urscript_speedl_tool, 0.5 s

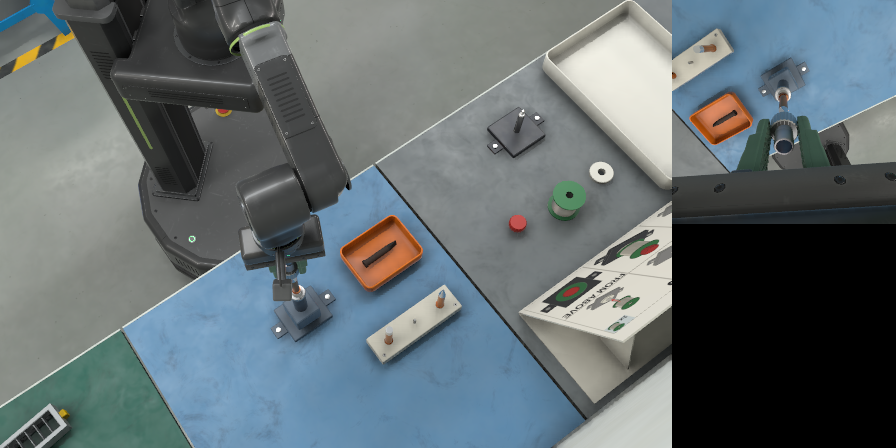R -120 1072 405, 0 100 0, -98 0 -18, 26. Camera 1312, -4 91 40, 100 5 0

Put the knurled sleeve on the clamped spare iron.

speedl(in_tool([-0.002, -0.002, 0.021, 0.00, 0.00, -0.03]), a=5)
rq_move(225)
